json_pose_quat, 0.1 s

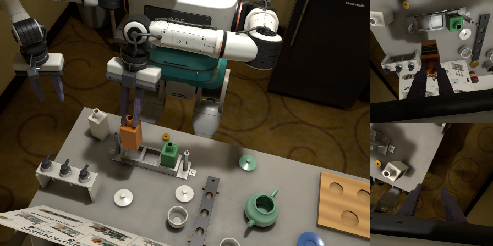R 380 -340 181, 0 0 -100, 23 -97 0, 48. L 468 -54 269, 35 -2 -94, 7 100 0, 21. Base. Camera 1049 179 1110, -58 -8 -81, -21 98 5
{"right": {"position": [0.380, -0.340, 0.181], "rotation": [0.002, -0.993, -0.118, 0.001], "gripper": 0.048}, "left": {"position": [0.468, -0.054, 0.269], "rotation": [0.179, 0.033, 0.983, -0.006], "gripper": 0.021}, "base": [0.000, 0.000, 0.000]}

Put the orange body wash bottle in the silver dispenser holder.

{"left": {"position": [0.431, -0.068, 0.234], "rotation": [0.175, 0.020, 0.984, -0.001], "gripper": 0.000}}
